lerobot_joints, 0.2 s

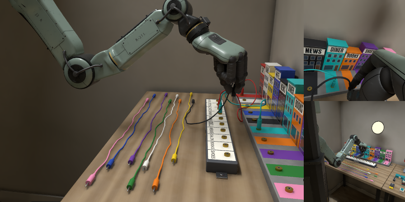R joints 42 28 100 -13 -85 34, 571 -465 148, 25 -4 -97, 24 -96 10, 0, tips 18 44 149, 22 68 151, 8 54 76, -14 51 68. Torso joints 541. Base. Camera 12 -1022 330, 46 84 -28, 88 -48 -1
{"j1.pos": 41.6, "j2.pos": 27.7, "j3.pos": 100.3, "j4.pos": -13.2, "j5.pos": -85.0, "j6.pos": 34.0, "grip.pos": 0, "thumb_x.pos": 17.8, "thumb_y.pos": 43.9, "thumb_z.pos": 148.6, "index_x.pos": 22.0, "index_y.pos": 67.8, "index_z.pos": 150.8, "middle_x.pos": 8.2, "middle_y.pos": 53.8, "middle_z.pos": 75.6, "ring_x.pos": -14.1, "ring_y.pos": 51.5, "ring_z.pos": 67.8, "t1.pos": 541.0, "forward.pos": 0.0, "left.pos": 0.0, "turn_left.pos": 0.0}

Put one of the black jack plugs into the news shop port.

{"j1.pos": 39.6, "j2.pos": 28.0, "j3.pos": 95.8, "j4.pos": -9.1, "j5.pos": -79.9, "j6.pos": 47.0, "grip.pos": 0, "thumb_x.pos": 20.2, "thumb_y.pos": 59.5, "thumb_z.pos": 143.6, "index_x.pos": 24.2, "index_y.pos": 51.4, "index_z.pos": 144.7, "middle_x.pos": 8.1, "middle_y.pos": 53.6, "middle_z.pos": 75.8, "ring_x.pos": -13.6, "ring_y.pos": 50.8, "ring_z.pos": 68.2, "t1.pos": 540.9, "forward.pos": 0.0, "left.pos": 0.0, "turn_left.pos": 0.0}
